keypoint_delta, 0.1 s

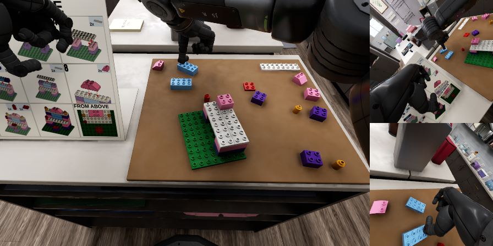R 21 311 477, 0 100 0, 67 0 74, 21, tips 17 22 106, 17 72 108, 6 44 74, -10 41 65, -22 40 59. L -209 166 247, 0 100 1, -37 1 -93, 21, tips 16 -22 107, 17 -72 108, 7 -44 74, -10 -41 66, -21 -39 59. Base. Head 2 42. Camera 387, 0 80 60, 100 0 0

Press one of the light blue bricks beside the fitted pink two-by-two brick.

R488522529500500495499499508t500500500i501500500m500500500r500499501l501500501 L500501501498499495501499504t501500500i500500500m500500500r500500500l500500500 B500500500 E500500
